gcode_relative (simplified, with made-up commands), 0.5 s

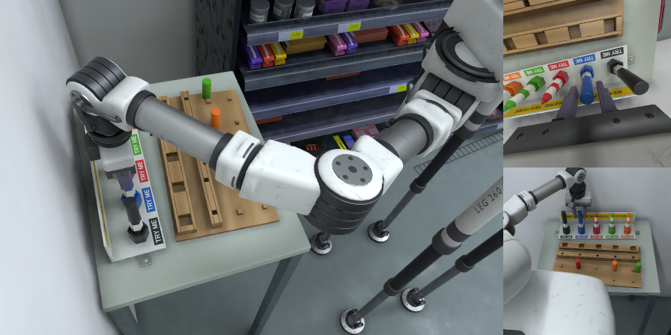R 829 -55 123, -1 0 -100, -5 100 0, 34. Base. Camera 787 392 776, -25 -52 -82, -95 28 11

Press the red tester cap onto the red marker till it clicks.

G91 G1 X-47.4 Y-2.6 Z7.6
